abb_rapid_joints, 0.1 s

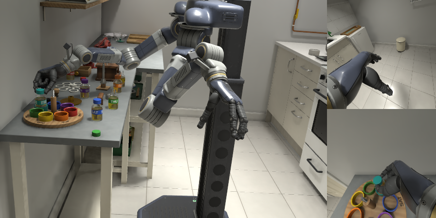R joints 4 57 -58 62 30 -42 80, 669 115 102, 15 72 -67, 98 -21 0, 13, tips 15 27 124, 15 65 126, 6 45 63, -10 43 56, -22 42 51. L joints 51 43 49 119 -30 -93 13, 63 646 185, 24 34 -91, 64 -76 -12, 96, tips 15 12 123, 21 -106 124, 4 -106 125, -13 -107 122, -28 -104 102. Torso joints 589. Base. Camera 289 1512 546, -8 -94 -34, -100 6 7
T_ROB_R: MoveAbsJ [3.6,56.9,-57.8,61.8,29.6,-41.8,80.2], vmax, fine, tool0;
T_ROB_R: g_MoveTo 13.0;
T_ROB_R: Set_thumb [14.7,26.8,124.0];
T_ROB_R: Set_index [15.4,64.8,125.5];
T_ROB_R: Set_middle [6.4,44.6,62.9];
T_ROB_R: Set_ring [-10.3,43.1,56.0];
T_ROB_R: Set_little [-22.1,42.0,50.8];
T_ROB_L: MoveAbsJ [50.7,43.4,49.3,119.2,-29.8,-92.7,13.0], vmax, fine, tool0;
T_ROB_L: g_MoveTo 96.0;
T_ROB_L: Set_thumb [15.0,12.0,123.1];
T_ROB_L: Set_index [21.1,-105.6,124.2];
T_ROB_L: Set_middle [3.9,-106.2,125.3];
T_ROB_L: Set_ring [-12.6,-106.9,121.5];
T_ROB_L: Set_little [-28.1,-104.4,102.2];
Set_torso [589.1];
Set_base [0.0,0.0,0.0];

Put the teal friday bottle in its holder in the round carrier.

T_ROB_R: MoveAbsJ [3.6,56.8,-57.8,61.5,29.6,-41.5,80.1], vmax, fine, tool0;
T_ROB_R: g_MoveTo 0.2;
T_ROB_R: Set_thumb [16.2,40.8,120.0];
T_ROB_R: Set_index [17.4,50.3,121.0];
T_ROB_R: Set_middle [6.4,44.2,63.7];
T_ROB_R: Set_ring [-10.7,42.6,55.8];
T_ROB_R: Set_little [-21.5,41.6,51.1];
Set_base [-0.1,0.0,0.0];
